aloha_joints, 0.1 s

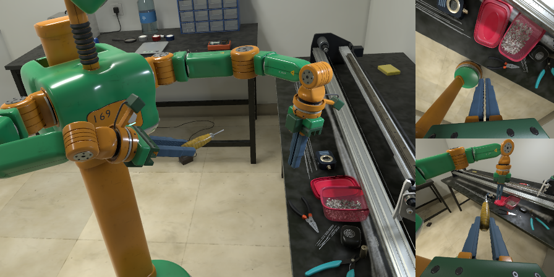R joints 97 44 -89 110 -48 41 -30, 338 59 257, -3 88 -48, 98 -6 -17, 19. L joints 95 47 -92 49 -81 99 82, 415 315 130, -11 -12 -99, 98 -20 -8, 3. Torso joints 722. Camera 887 -262 661, -70 49 -52, 61 79 -9
[1.660, 0.824, -1.605, 0.857, -1.416, 1.736, 1.423, 0.04, 1.697, 0.768, -1.555, 1.927, -0.833, 0.708, -0.522, 0.24, 0.722]

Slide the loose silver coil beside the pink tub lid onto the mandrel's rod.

[1.692, 0.766, -1.571, 0.727, -1.320, 1.885, 1.488, 0.00, 1.655, 0.827, -1.495, 1.906, -0.732, 0.791, -0.571, 0.00, 0.722]
